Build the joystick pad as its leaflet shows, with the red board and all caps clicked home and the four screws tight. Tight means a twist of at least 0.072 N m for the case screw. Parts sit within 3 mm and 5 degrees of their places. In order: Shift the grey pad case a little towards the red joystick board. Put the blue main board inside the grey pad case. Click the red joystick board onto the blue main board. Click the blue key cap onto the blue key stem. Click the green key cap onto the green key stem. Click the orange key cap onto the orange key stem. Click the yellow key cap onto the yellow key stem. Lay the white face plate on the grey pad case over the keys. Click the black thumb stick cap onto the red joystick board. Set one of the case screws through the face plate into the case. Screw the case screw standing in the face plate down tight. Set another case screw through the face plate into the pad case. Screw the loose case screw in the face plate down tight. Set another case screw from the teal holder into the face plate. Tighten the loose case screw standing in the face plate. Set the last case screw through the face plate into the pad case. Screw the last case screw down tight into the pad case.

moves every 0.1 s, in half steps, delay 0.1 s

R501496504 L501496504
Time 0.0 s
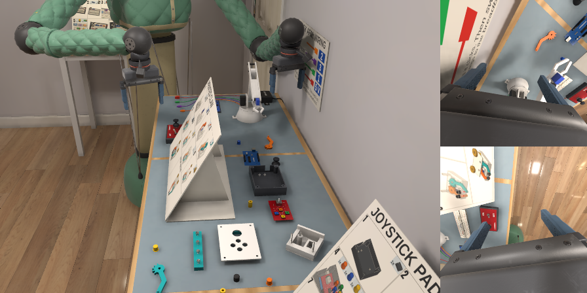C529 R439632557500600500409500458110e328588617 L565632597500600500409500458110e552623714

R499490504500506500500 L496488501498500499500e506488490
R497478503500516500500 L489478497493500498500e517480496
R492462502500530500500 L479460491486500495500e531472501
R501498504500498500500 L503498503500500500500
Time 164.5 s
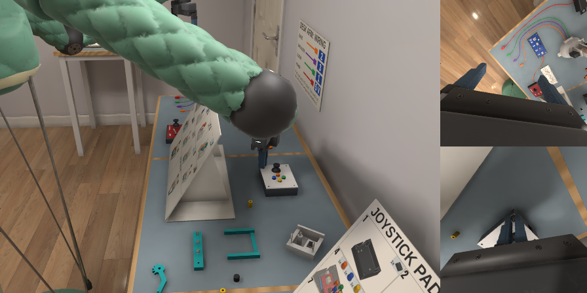C529 R538667518500600500557500582007e520563402 L465598670501600502571501429110e359590619

R496508499500594500500e488528509
R496508499500560500500
R498508499500522500500
hold
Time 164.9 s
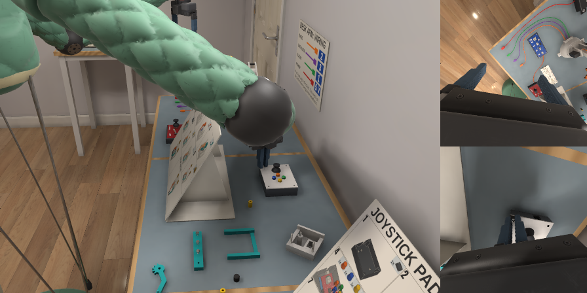C529 R538667518500600500588500548007e518565401 L465598670501600502571501429110e358590619

hold
R498508499500524500500
R498508499500544500500
R498508499500532498500
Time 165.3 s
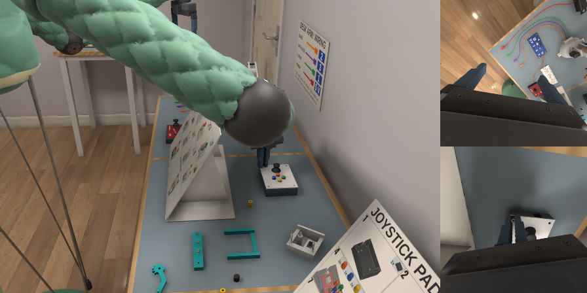C529 R538667518500600500594500533007e517566401 L465598670501600502571501429110e359590619

hold
hold
hold
R496502499500498500510
R496496499500498500508
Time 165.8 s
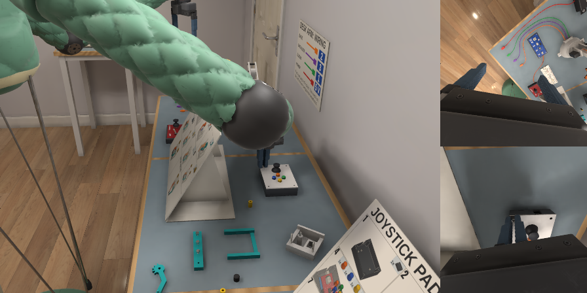C529 R538667518500600500596500528007e517567401 L465598670501600502571501429110e359590619

hold
hold
hold
hold
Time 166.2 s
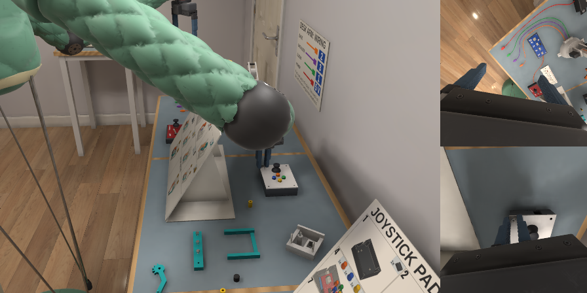C529 R538666518500600500596500528015e517567400 L465598670501600502571501429110e358590619

R498496499
hold
hold
hold
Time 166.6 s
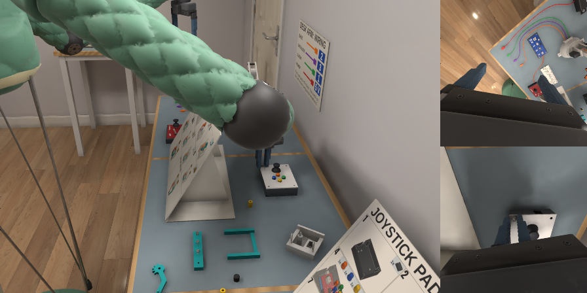C529 R538666517500600500596500528015e517567400 L465598670501600502571501429110e358590619

R498480500500500500507
R495462497500498500500
R492446477500486500500
R488440451500472500500
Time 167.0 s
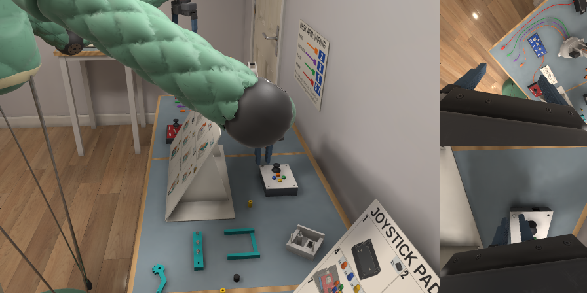C529 R538660516500600500595500533022e518563397 L465598670501600501571501429110e358590619

R483452424500456500500
R478474404500444500500
R476490395500438500500
R474496395500436500500e490444436
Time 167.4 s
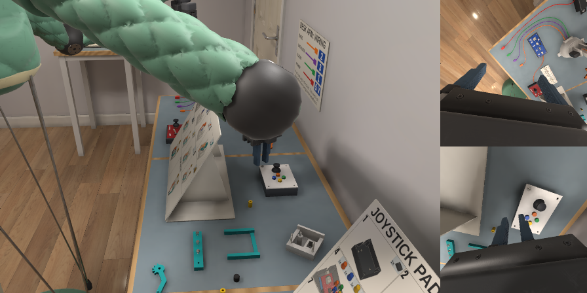C529 R533653493501600500570500571022e517550380 L465598670501600502571501429110e358590619

R474498395500436500500e489440439
R475498397500438500500
R472498394498436500500
R471496398500438500500
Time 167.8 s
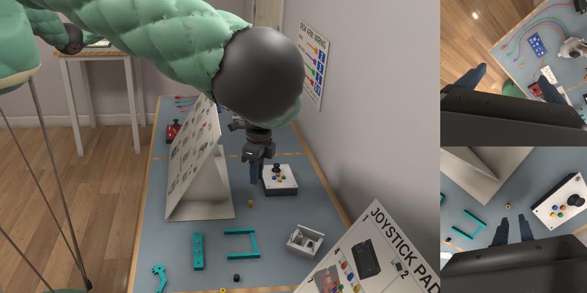C529 R528653470501600500528500596022e513535364 L465598670501600501571501429110e358590619

R468496397500438502500
R465496399500438500500
R457498399498436500500
R450498407498438500500
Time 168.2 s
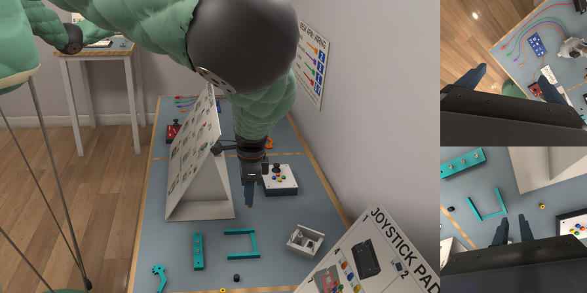C529 R521653450500600500486500599022e507520352 L465598670501600502571501429110e358590619

R440498416500438500500
R428498425500436500500
R415498439500436500500
R409502450500442500500
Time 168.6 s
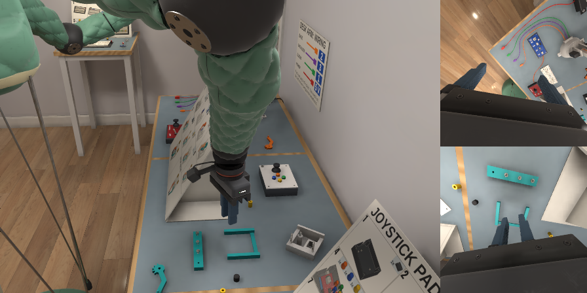C529 R506654434500600500441500581022e502508345 L465598670501600501571500429110e358590619

R418516459500450500500
R433532469500460500500
R461538485498478500500
R487536497
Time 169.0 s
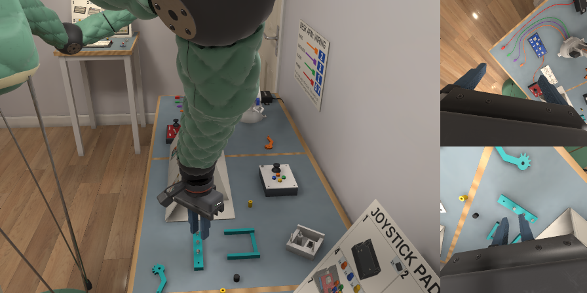C529 R492660427500600500420500560022e502510345 L465598670501600502571501429110e359590619

R498524499
R498512499
R496504501
hold
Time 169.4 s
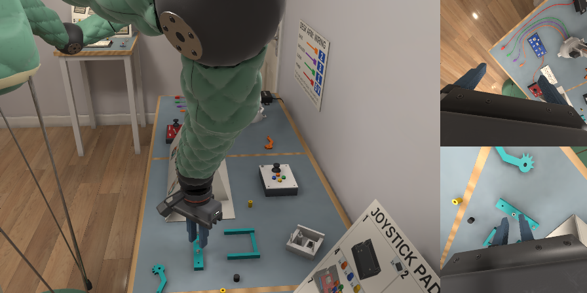C529 R492664427500600500420500560022e503513346 L466598670501600502571501429110e358590619

hold
R498496499
hold
hold
hold
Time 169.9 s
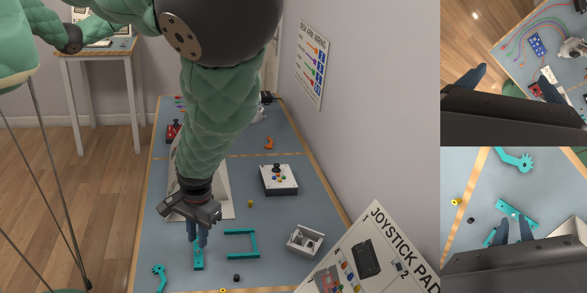C529 R492664427500600500420500560022e503513346 L465598670501600502571501429110e358590619

hold
R498508499
R498520499
R498522499
R498520499
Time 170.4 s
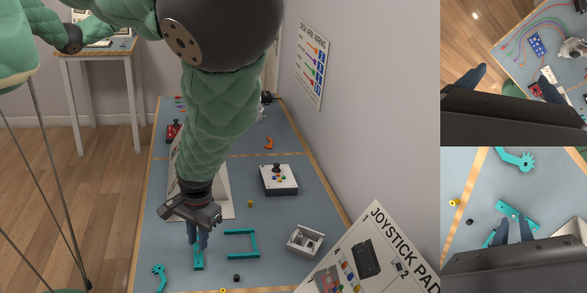C529 R492667427500600500420500560022e503516347 L465598670501600502571501429110e358590619

R498514500
R498508500
hold
hold
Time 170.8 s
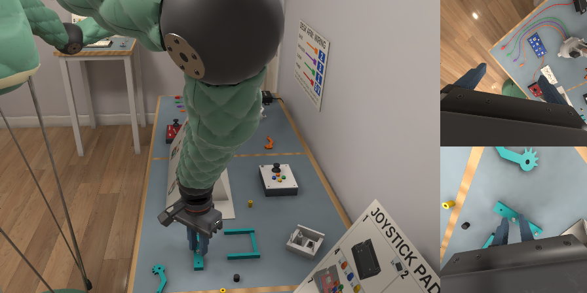C529 R492670427500600500420500560022e503518347 L465598670501600502571501429110e358590619

hold
R496498499500500500478
hold
R498496500
R498496500
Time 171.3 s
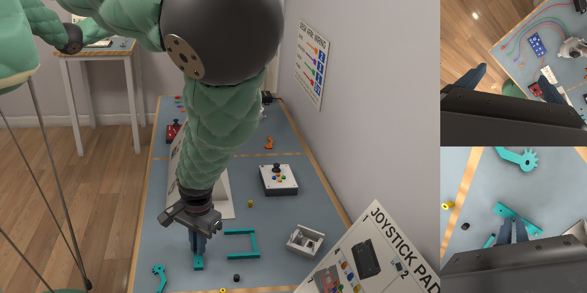C529 R492671427500600500420500560008e503518347 L465598670501600502571501429110e358590619

hold
hold
R498482500
R498462500
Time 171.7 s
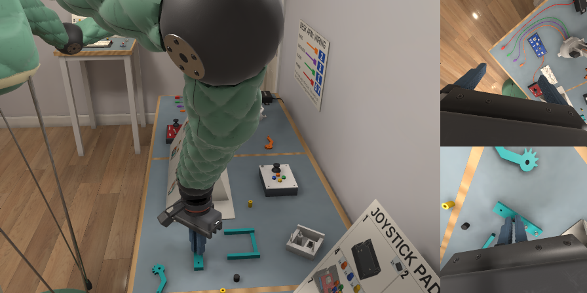C529 R492669427500600500420500560007e503517347 L465598670501600502571501429110e358590619

R500436498500496500500
R503418497502490500500
R519426495502470500500
R535446491500448500500
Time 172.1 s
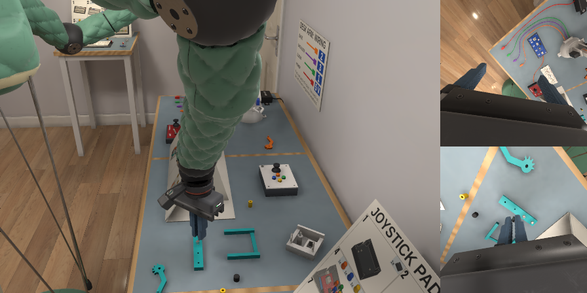C529 R494654426500600500413500550007e501504343 L465598670501600502571501429110e358590619

R541470490498440500500
R545484489500438500500
R543492491500440500500
R546496495500438500500
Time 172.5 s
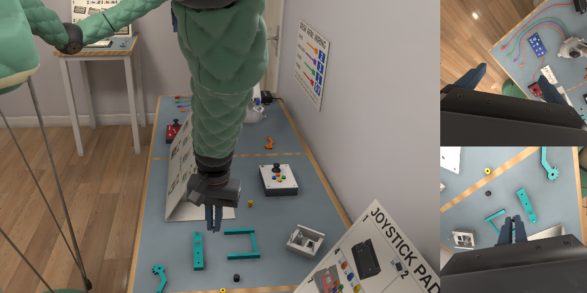C529 R505650424500600500400500506007e500499343 L466598670501600502571501429110e359590619

R544498502500438500500
R548496509500436498500
R548496521500438498500
R553496530500438500500
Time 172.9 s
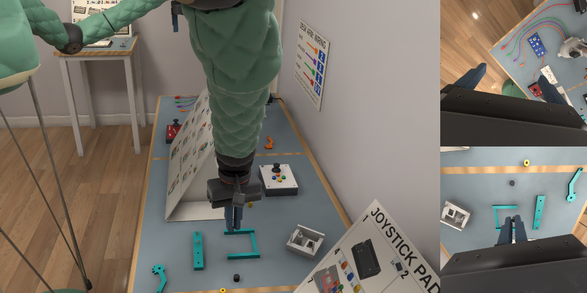C529 R516650426500600500409500459007e501500344 L465598670501600502571501429110e358590619

R555496540500440500500
R560496551500438498500
R560498561501438498500
R562496569502438500500
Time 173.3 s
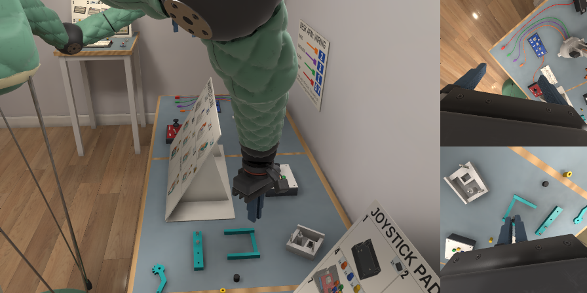C529 R529650438500600500438500422007e504510347 L465598670501600502571501429110e358590619

R557496572500438500500
R553496573500438498500e527568543
R549496574500438498500e531564552
R546494579500436498500e530566554
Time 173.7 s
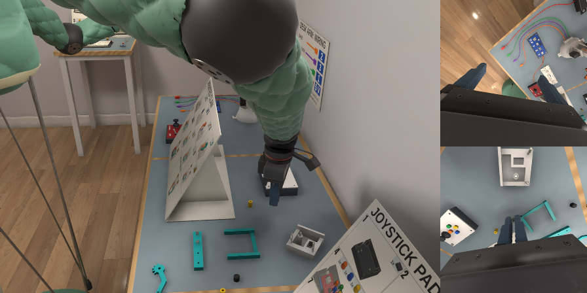C529 R542650454500600500481500402007e509522355 L465598670501600502571501429110e358590619

R540498577500438498500
R537498575500440498500
R536496578500438500500
R532496579500438500500
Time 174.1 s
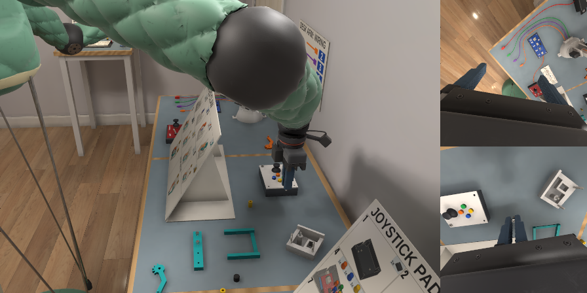C529 R552650471500600500529500404007e514534366 L465598670501600502571501429110e358590619

R529500577500440498500
R529506575500440498500
R527516567502446500500
R522526556502456500500
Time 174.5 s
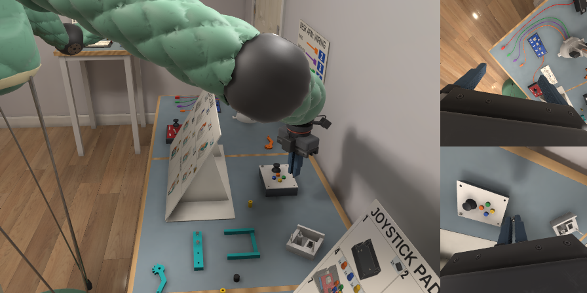C529 R558653488499600500568500426007e519544379 L465598670501600502571501429110e358590619

R512532532500476498500
R502532508500492498500
R498524499
R495510497
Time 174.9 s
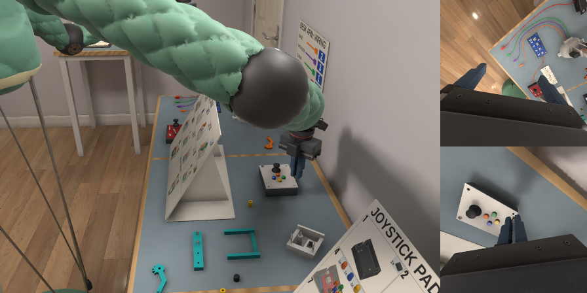C529 R561660492500600500576500435007e519549384 L465598670501600502571501429110e358590619

R496502499
hold
hold
hold
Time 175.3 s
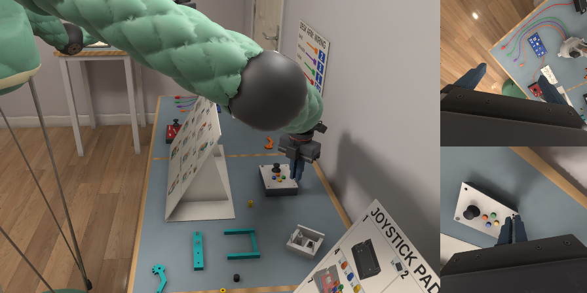C529 R560661492500600500576500434007e519550385 L465598670501600501571501429110e358590619

hold
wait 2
R496500501
R496506501
R498508500
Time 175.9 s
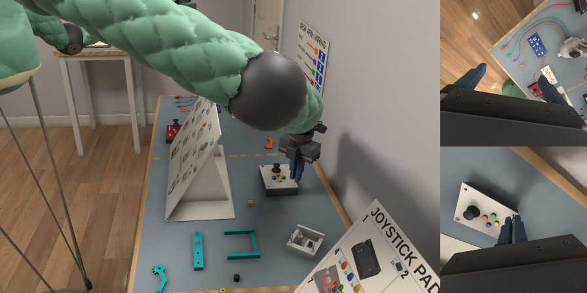C529 R560662492500600500575500434007e519550385 L465598670501600502571501429110e358590619

R498506500
R498504499
R498502499
R498500499
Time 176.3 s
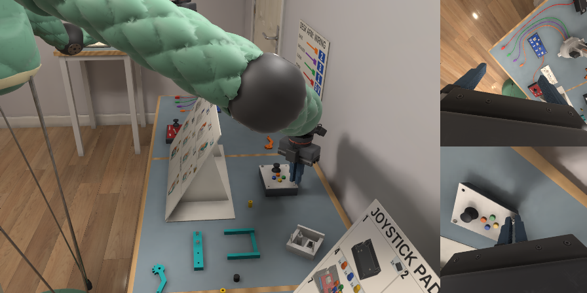C529 R560664492500600500575500434007e519551385 L465598670501600502571501429110e358590619

R496502501
R496502501
R498502500
R498504499
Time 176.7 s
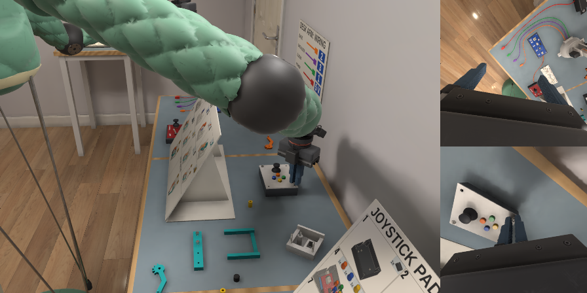C529 R560665492500600500575500434007e519552386 L465598670501600502571501429110e358590619

R498504499
hold
R496498501
hold
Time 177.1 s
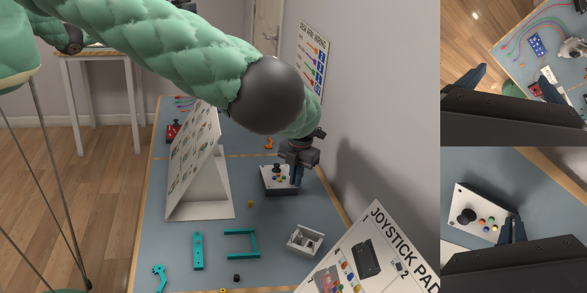C529 R560666492500600500575500434007e519552386 L465598670501600502571501429110e358590619

hold
R496498501500510500500
R496498501500528500500
R498498500500560500500
R498498500500590500500
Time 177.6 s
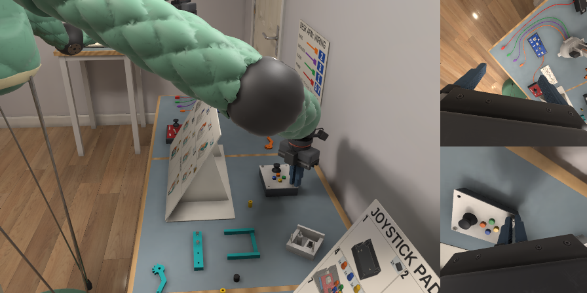C529 R560666492500600500558500418007e519553386 L465598670501600502571501429110e358590619

R498498500500604500500
R498498500502606500500e497518511
R498498500502608500500
R498498500500608500500
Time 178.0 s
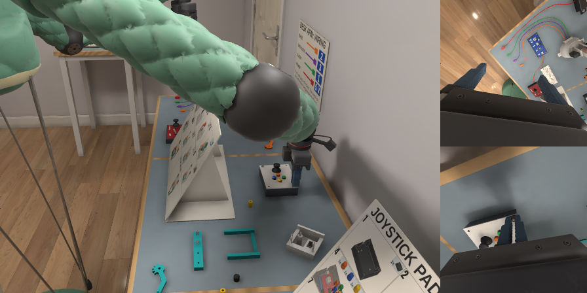C529 R560666492500600500482500402007e517555385 L465598670501600502571501429110e358590619

R498498500500610500500
R498498499500606500500
R498498499500606500500
R498498499500606498500
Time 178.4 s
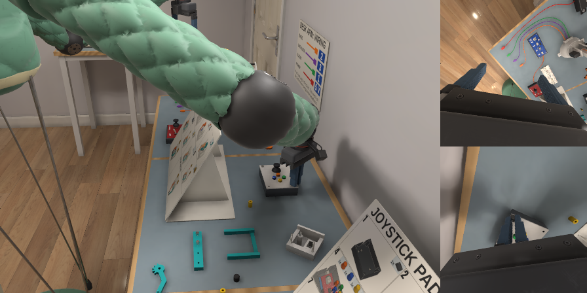C529 R560666492500600500416500446007e516558385 L465598670501600501571501429110e358590619

R498498499500608498500
R498498499502608500500
R498498499502606500500
R498498499500604500500
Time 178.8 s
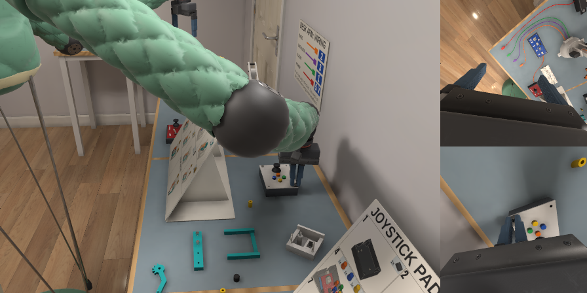C529 R560666492500600501403500526007e513562384 L465598670501600501571501429110e358590619

R498498499500604500500
R498498499500608500500
R498498499500604500500
R498498499500604500500
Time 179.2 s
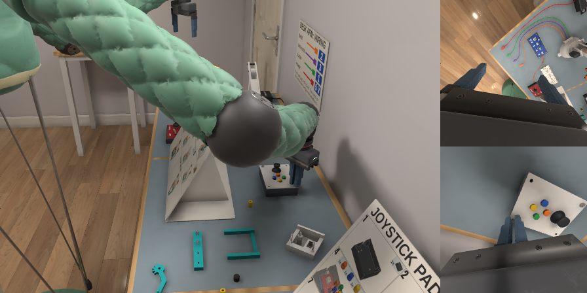C529 R560666492500600500461500592007e511566383 L465598670501600501571501429110e358590619

R496498499500606500500
R496498499500608500500e491526515
R496498499500608500500
R496498499500606500500
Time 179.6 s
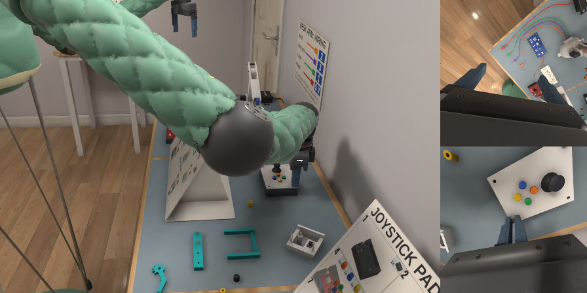C529 R560666492501600500531500595007e508569383 L465598670501600502571501429110e358590619

R496498499500606502500
R496498501500606502500
R496498501500606500500
R496498501500598500500
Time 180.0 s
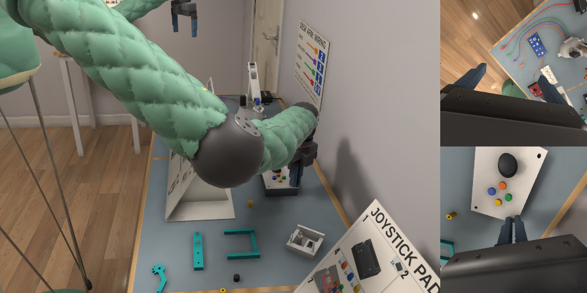C529 R560666492500600500591500542007e504575382 L465598670501600502571501429110e358590619

R496498501500560500500
R498498500500520500500
hold
hold
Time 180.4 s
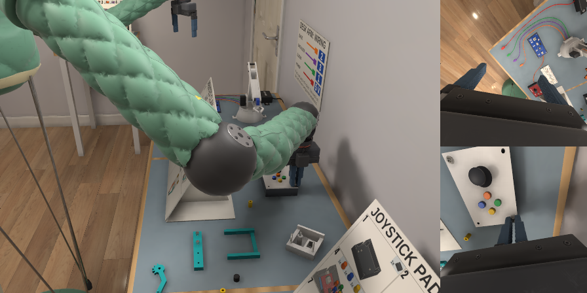C529 R560666492500600500599500516007e503578383 L465598670501600502571501429110e358590619

R498498500500498500510
R498498500500498500508
hold
hold
hold
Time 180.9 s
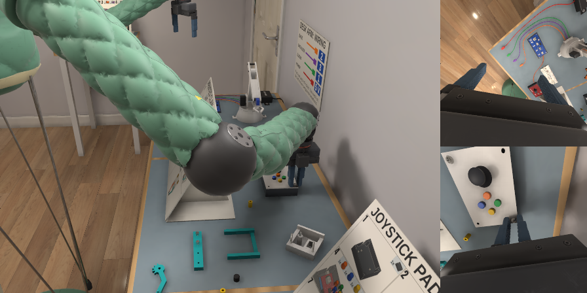C529 R560666492500600500599500517015e503578383 L465598670501600502571501429110e358590619

R496494501500490500500
R496494499500472500500
R498496499500440500500
R500496498500412500500
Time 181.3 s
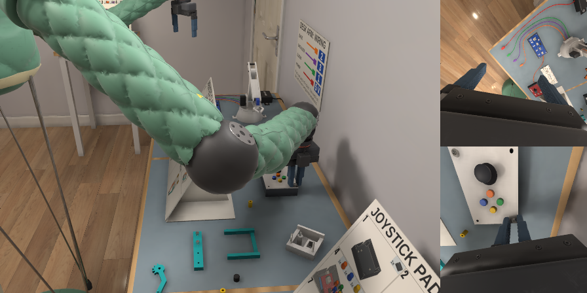C529 R560666492500600500592500540015e504576383 L465598670501600502571501429110e358590619

R498496499500400500500
R498494500502396500500
R498496499500396500500
R498494499500394500500
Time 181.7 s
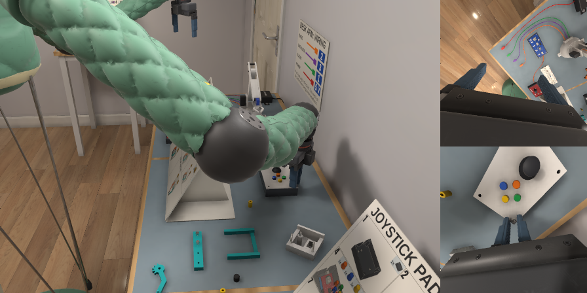C529 R560666492500600500537500593015e508570383 L465598670501600502571501429110e358590619

R496496501500396500500
R498496500502398500500
R498496499502396500500
R498494499500396500500
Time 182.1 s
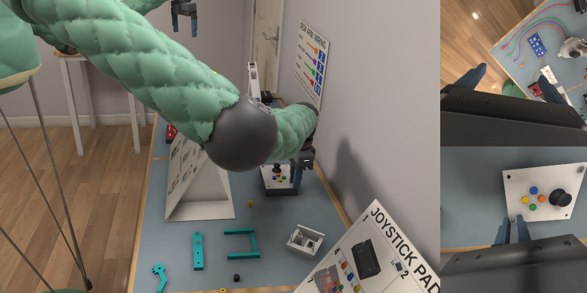C529 R560666492500600500460500592015e511565383 L465598670501600502571501429110e358590619

R498496500500394500500
R498496500500396500500
R498496499500396500500
R498494499500398500500
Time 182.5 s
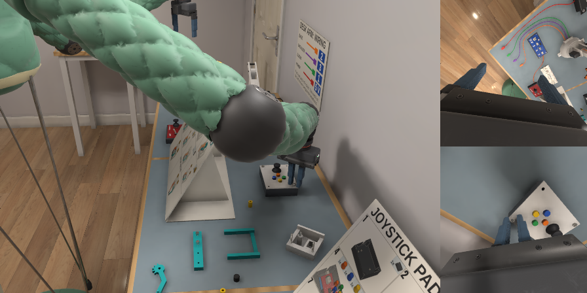C529 R560666492500600500406500535015e513562384 L465598670501600502571501429110e358590619

R498494499502396500500
R498496499502396500500
R496498499500396500500
R496496501500396500500
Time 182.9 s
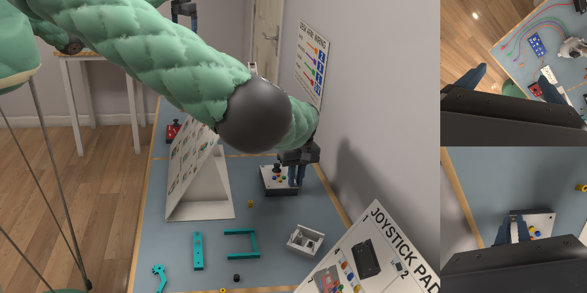C529 R560666491500600500409500457015e515558384 L465598670501600502571501429110e358590619

R498496500500396500500
R498494500500398498500
R498494499500396498500
R498496499500398500500
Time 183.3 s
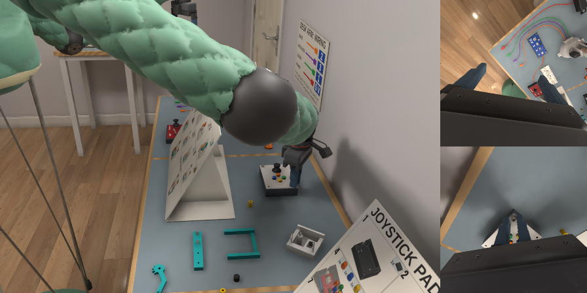C529 R560666491500600500467500406015e517555385 L465598670501600502571501429110e358590619

R498496499500396500500
R498496499500396500500
R498496500500396500500
R496496501500404500500
